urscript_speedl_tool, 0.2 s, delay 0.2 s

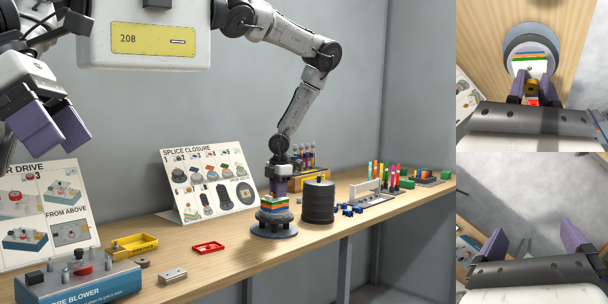R -199 65 515, 57 82 -7, 3 -10 -99, 94. L 179 362 1476, -1 100 0, 44 0 -90, 27. Base. Camera 502, 0 15 99, 100 -1 0

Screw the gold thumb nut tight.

speedl(in_tool([0.000, 0.000, 0.000, 0.00, 0.00, 0.00]), a=5) # right
rq_move(0) # right
speedl(in_tool([-0.007, 0.025, 0.001, 0.02, 0.00, 2.20]), a=5) # left
rq_move(203) # left
set_base([0.000, 0.000, 0.00])
